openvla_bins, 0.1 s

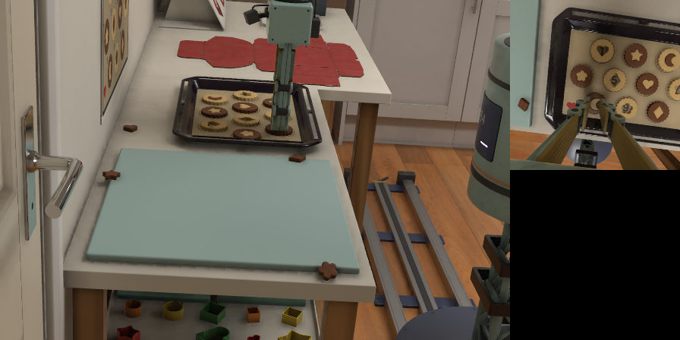R 51 -109 1723, -7 92 39, -2 -39 92, 23. Camera 1399, 7 -92 -39

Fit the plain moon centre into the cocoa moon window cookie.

128 128 128 128 128 128 56
